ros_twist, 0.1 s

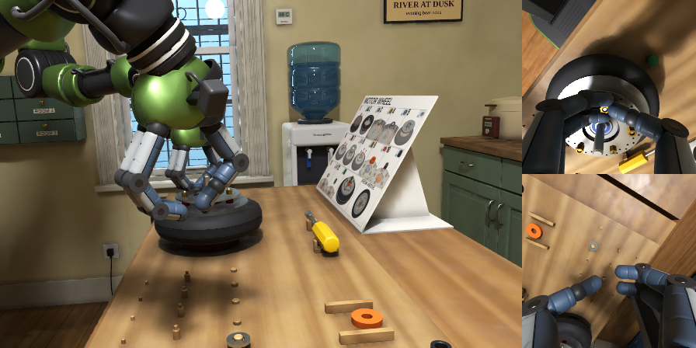R 445 -381 169, 0 0 -100, -85 -52 0, 16, tips 0 -17 130, 12 16 131, -12 16 131. L 423 26 104, -1 -1 -100, 75 66 -1, 0, tips 0 7 127, 12 -4 128, -12 -5 129. Base. Camera 486 -801 284, 7 98 -18, 100 -8 -4

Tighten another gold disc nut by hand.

right_twist: {linear: {x: 0.000, y: 0.000, z: 0.000}, angular: {x: 0.00, y: 0.00, z: 0.00}}
right_gripper: {position: 0.016}
right_thumb: {thumb_x: 0.000, thumb_y: 0.000, thumb_z: 0.000}
right_index: {index_x: 0.000, index_y: 0.000, index_z: 0.000}
right_middle: {middle_x: 0.000, middle_y: 0.000, middle_z: 0.000}
left_twist: {linear: {x: 0.006, y: -0.007, z: 0.000}, angular: {x: 0.01, y: 0.01, z: -1.99}}
left_gripper: {position: 0.000}
left_thumb: {thumb_x: 0.000, thumb_y: 0.000, thumb_z: 0.000}
left_index: {index_x: 0.000, index_y: 0.000, index_z: 0.000}
left_middle: {middle_x: 0.000, middle_y: 0.000, middle_z: 0.000}
cmd_vel: {linear: {x: 0.000, y: 0.000}, angular: {z: 0.00}}
